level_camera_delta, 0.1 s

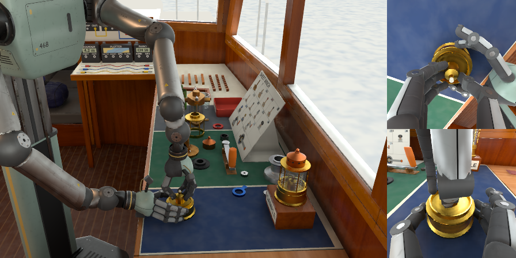R -50 777 989, 94 26 21, 24 -10 -97, 88, tips 0 -55 145, 23 74 147, 0 50 147, -23 49 147. L -45 742 1000, 0 100 1, -91 0 -40, 22, tips 0 20 145, 23 -16 146, 0 -20 147, -23 -12 144. Base. Camera 810, 0 45 89, 100 0 0

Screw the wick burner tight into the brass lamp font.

R501501497500501500485t500522499i500499500m500490500r500489500 L500501500499474500501t500500499i500499500m500499500r500499500 B500500500
